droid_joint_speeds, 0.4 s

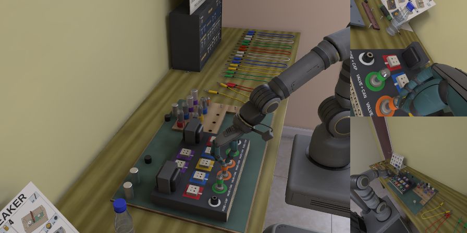R joints -19 -10 20 130 -14 24 26, 358 239 114, -1 0 -100, 91 42 0, 3, tips 13 32 104, 18 46 104, 3 48 105. Torso joints 459. Base. Camera 194 988 781, 32 -77 -55, -94 -35 -5

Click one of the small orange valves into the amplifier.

[0.03, 0.04, 0.04, 0.04, -0.08, -0.07, 0.08, 0.99, 0.000, -0.004, 0.001, 0.000, 0.004, 0.002, 0.000, -0.002, 0.001, 0.000, 0.000, 0.000, 0.000]
